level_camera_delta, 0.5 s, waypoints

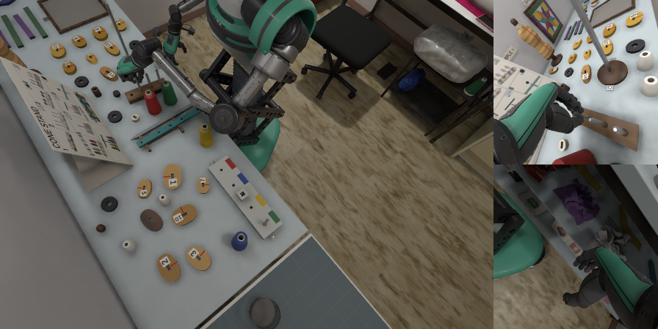R -259 1074 1068, 22 94 27, -56 35 -75, 60, tips 15 9 124, 21 84 125, 4 85 125, -12 85 122, -28 86 109. L -357 848 721, -1 100 -1, 97 1 -24, 2, tips 15 -36 125, 24 -52 126, 6 -54 126, -10 -40 66, -22 -39 60. Base. Camera 1698, 7 91 41, 100 -7 0

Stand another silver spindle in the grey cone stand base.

R500500500500500500499t500500500i500501500m500500500r500499500 L500480500500500500498t501494498i500503498m500504498r500500495l500500495 B500500500
